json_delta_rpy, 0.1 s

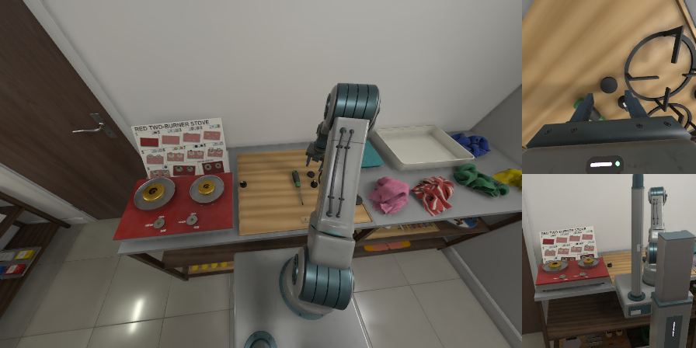R 573 -183 84, 0 1 -100, -58 -81 -1, 57. Base. Camera 0 143 759, 63 -6 -78, -9 -100 0

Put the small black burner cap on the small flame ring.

{"arm": {"position": {"x": 0.0, "y": -0.1, "z": -4.6}}}
